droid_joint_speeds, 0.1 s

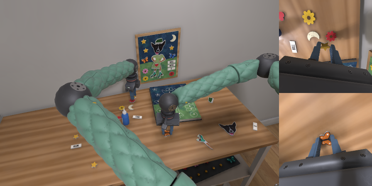R joints 92 17 -101 109 -92 80 -67, 630 132 14, 0 0 -100, 36 93 0, 29. L joints 108 32 -124 80 110 -70 -84, 927 231 60, 0 0 -100, 83 -55 0, 28. Torso joints 554. Base. Camera 5 417 835, 76 -19 -63, -29 -96 -7

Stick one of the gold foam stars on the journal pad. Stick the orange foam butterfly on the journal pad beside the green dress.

[0.00, 0.00, 0.00, 0.00, 0.00, 0.00, 0.00, 0.78, 0.00, -0.34, -0.02, -0.06, 0.11, 0.07, 0.80, 0.79, 0.001, 0.000, 0.000, 0.00]
